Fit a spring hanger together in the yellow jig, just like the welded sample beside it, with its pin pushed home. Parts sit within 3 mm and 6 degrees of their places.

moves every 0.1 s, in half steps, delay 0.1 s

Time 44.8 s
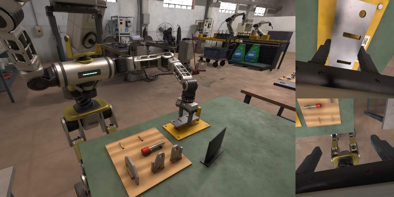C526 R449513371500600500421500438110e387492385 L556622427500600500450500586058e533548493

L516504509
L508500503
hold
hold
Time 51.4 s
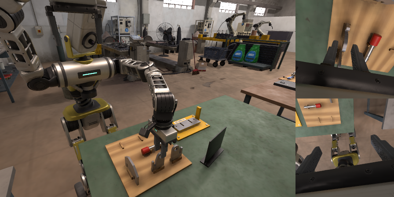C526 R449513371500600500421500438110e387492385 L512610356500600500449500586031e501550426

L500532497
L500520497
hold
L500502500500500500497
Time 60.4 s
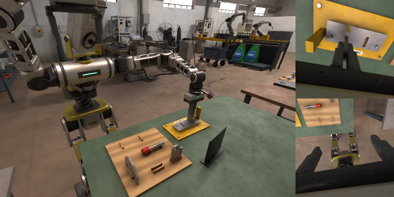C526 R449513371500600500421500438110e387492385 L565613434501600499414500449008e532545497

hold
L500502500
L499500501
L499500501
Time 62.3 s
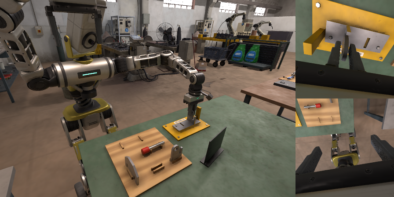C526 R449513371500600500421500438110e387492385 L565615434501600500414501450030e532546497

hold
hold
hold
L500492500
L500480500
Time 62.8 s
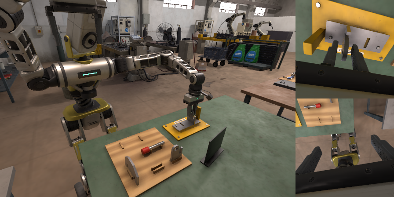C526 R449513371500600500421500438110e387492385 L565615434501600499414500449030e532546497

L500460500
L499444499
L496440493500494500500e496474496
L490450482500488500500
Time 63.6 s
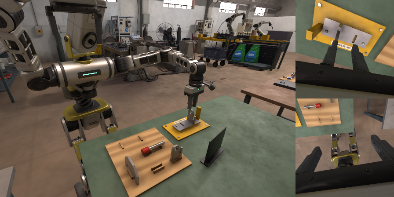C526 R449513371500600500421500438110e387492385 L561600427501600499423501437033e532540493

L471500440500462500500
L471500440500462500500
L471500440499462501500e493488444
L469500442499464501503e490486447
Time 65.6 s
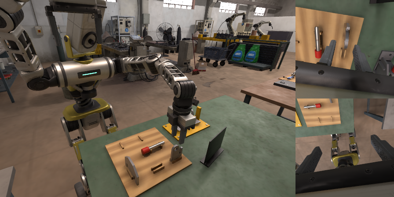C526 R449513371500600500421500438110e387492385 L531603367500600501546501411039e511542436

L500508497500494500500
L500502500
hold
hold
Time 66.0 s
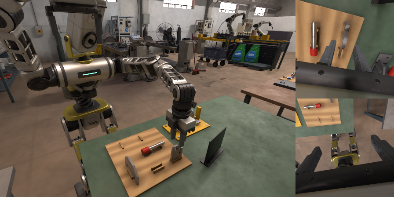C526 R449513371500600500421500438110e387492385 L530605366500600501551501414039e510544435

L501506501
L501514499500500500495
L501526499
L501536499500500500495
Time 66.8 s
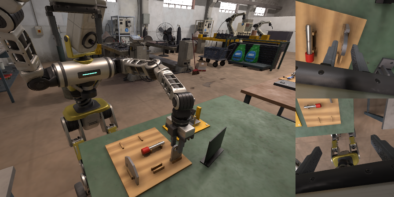C526 R449513371500600500421500438110e387492385 L531614365500600501551501414031e510549434

L500508500
L500504500500500500497
L500500500
L500500500500502500471
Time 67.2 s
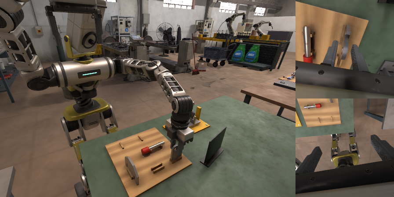C526 R449513371500600500421500438110e387492385 L530617365500600501551501414028e511550434

hold
hold
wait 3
L500494500
L500486500
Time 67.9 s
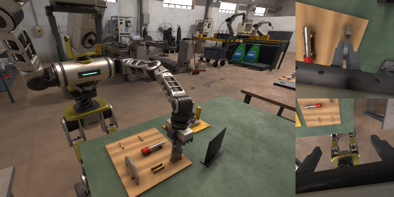C526 R449513371500600500421500438110e387492385 L531617366500600501550501413008e511550434

L501470501e498476504
L501460504
L504454510500506500500
L507456520500516500500
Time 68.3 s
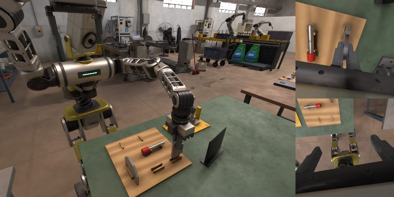C526 R449513371500600500421500438110e387492385 L531609367500600501549501413008e511545436

L512462535500526500500
L515472546500532500500
L516478550500536500500
L516480548500536500500
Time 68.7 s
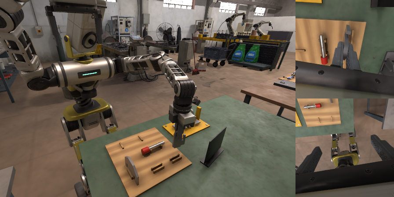C526 R449513371500600500421500438110e387492385 L534603375500600500528500404008e518539446

L516486548500536500500
L516494548500536500500e524486548
L517500549500536500500e522488545
L517504549500536500500
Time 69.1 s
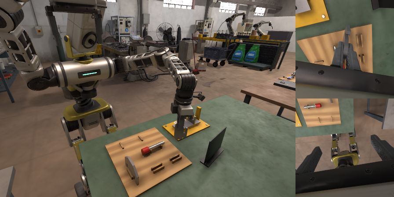C526 R449513371500600500421500438110e387492385 L537601384501600500505500400008e522537454

L519504548500536500500
L517504546501536501500
L517502549503536500500
L516502550501536499500
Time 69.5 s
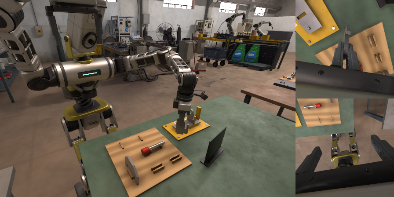C526 R449513371500600500421500438110e387492385 L541603396500600500475500403008e528537466

L516504550500536500500
L516506548500536500500
L516508548500536500500e509502546
L516506548500534500500
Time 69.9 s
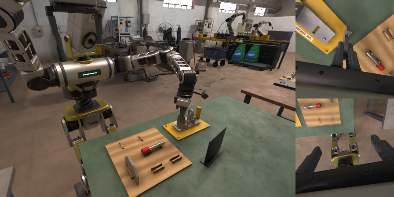C526 R449513371500600500421500438110e387492385 L544604405501600500453500412008e530538474

L516506548500534500500
L516506548500536500500
L516506548500536500500
L516506548500536500500
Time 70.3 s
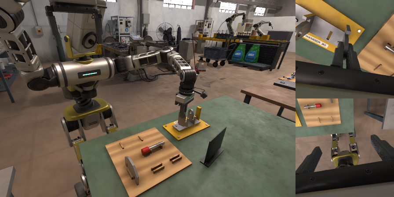C526 R449513371500600500421500438110e387492385 L547606415501600499431500427008e532539484

L516508548501536499500
L513510545501532499500
L508516530501522501500
L506522516501512501500
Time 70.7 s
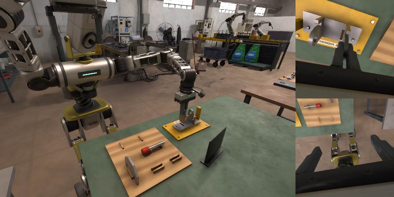C526 R449513371500600500421500438110e387492385 L550608425501600499416500446008e532542494

L504520504e500502503
L501514501e500498500
L500504500499500499500e500498500
hold
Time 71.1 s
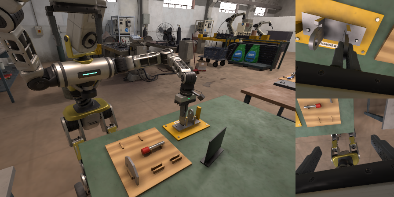C526 R449513371500600500421500438110e387492385 L551612426501600500414500449008e532543495

L500498500
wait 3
L500500500
L500500497
L500502497
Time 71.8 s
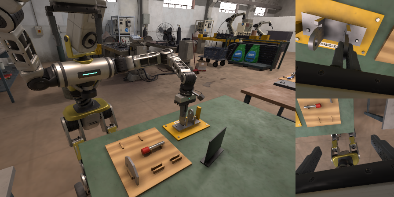C526 R449513371500600500421500438110e387492385 L551612426501600500414500449008e532543495

hold
hold
hold
L497498500500500497500
L497498500500500494500
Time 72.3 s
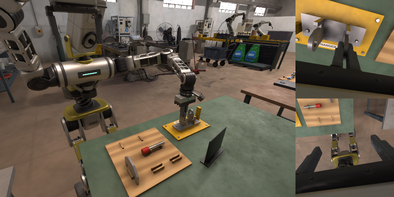C526 R449513371500600500421500438110e387492385 L551612426502600500414501449008e532543494

L497498500499500493500
L500498500499500493500
L500498500499500493500
L500498500499500493500
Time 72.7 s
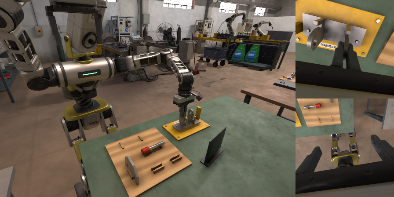C526 R449513371500600500421500438110e387492385 L550612426507600499414505449008e532543495

hold
L499502501
hold
L500504500
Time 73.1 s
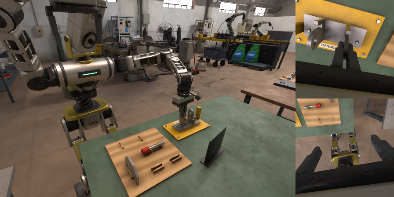C526 R449513371500600500421500438110e387492385 L550613426509600499414507449008e532543496

hold
L497502500
hold
L497502500500500500500
L497502500
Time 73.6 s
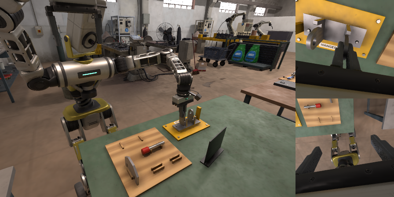C526 R449513371500600500421500438110e387492385 L550613426509600499414507449008e532543496

L496504498
hold
L497498497
hold
hold
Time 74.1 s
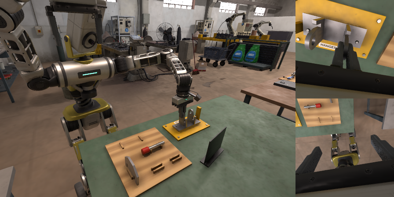C526 R449513371500600500421500438110e387492385 L550613426509600500414508449008e532543495

L500496497498500504500
L501498499
L501498499500500506500
L501498499500500506500
L503500500498500507500
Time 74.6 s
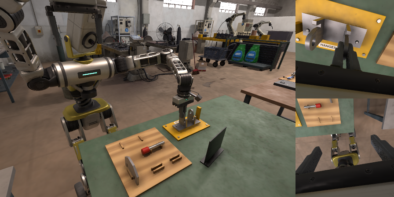C526 R449513371500600500421500438110e387492385 L550613426506600500414505449008e532543495

L503500500498500507500
L501500501500500506500
L501500501501500504500
L501500501500500503500
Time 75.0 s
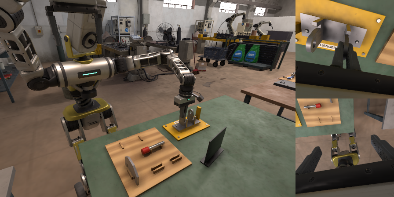C526 R449513371500600500421500438110e387492385 L551614426502600499414501449008e532544495

L500502500
L500504500
L500504500
L500504500
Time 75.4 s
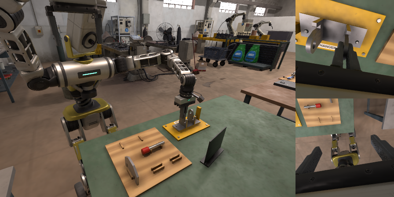C526 R449513371500600500421500438110e387492385 L551614426501600499414500449008e532544494

L500506500
hold
hold
L500506500500500500522
L501504501
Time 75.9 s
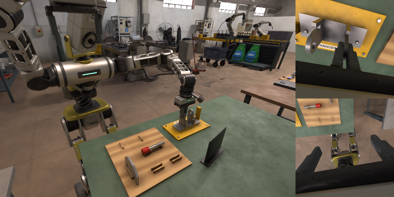C526 R449513371500600500421500438110e387492385 L551615426501600500414500449013e532544494

hold
L500498500
hold
hold
hold
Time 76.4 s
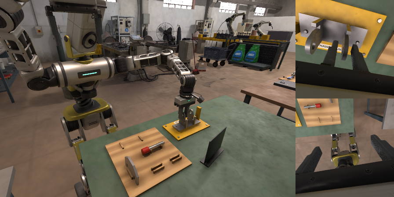C526 R449513371500600500421500438110e387492385 L551615426501600500414500449030e532544494

L500490500
L500476500
L500456500
L497442497e494476505
L488440487e495472491
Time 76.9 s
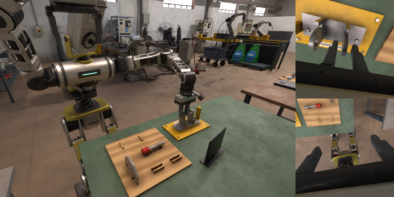C526 R449513371500600500421500438110e387492385 L551610426501600500414500449030e532543495

L477450472
L460472450
L445492433500500500503
L437506427
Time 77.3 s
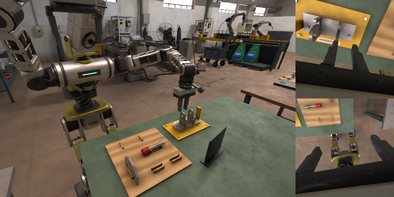C526 R449513371500600500421500438110e387492385 L544600418501600500414500449031e531538487

L437508427e491486430
L439508426e487486428
L440504427e484490428
L439504429e482496430
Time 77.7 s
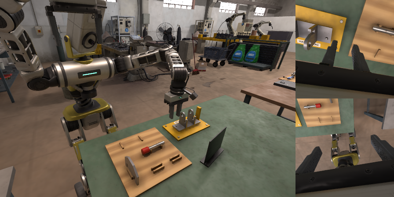C526 R449513371500600500421500438110e387492385 L531601402501600500414501449033e529535472

L440504430499500501503e478498428
L441504429e474500429
L441504429e470502430
L443506430e466504429
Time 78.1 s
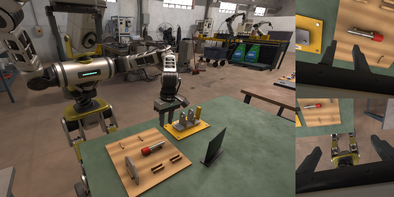C526 R449513371500600500421500438110e387492385 L520602389501600500414500449036e525535460

L443508430
L443506430
L440504430500500500503
L439502429
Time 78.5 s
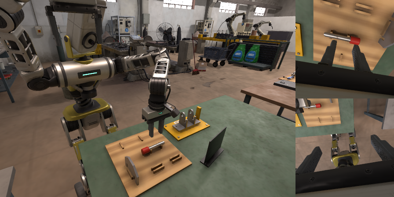C526 R449513371500600500421500438110e387492385 L508603374500600500414500449036e517537445

L439502429e436512431
L439504429e429516432
L443506430e424524437
L449516443
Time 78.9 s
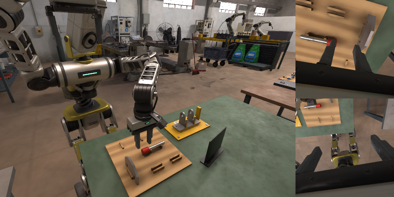C526 R449513371500600500421500438110e387492385 L495604359500600500414500449039e503540430

L458522460
L473524476
L485520489
L493510495
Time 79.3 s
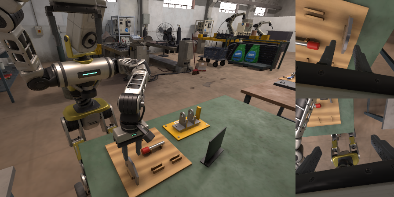C526 R449513371500600500421500438110e387492385 L486608350500600500414500449039e491546421

L499504499
hold
hold
L500506500
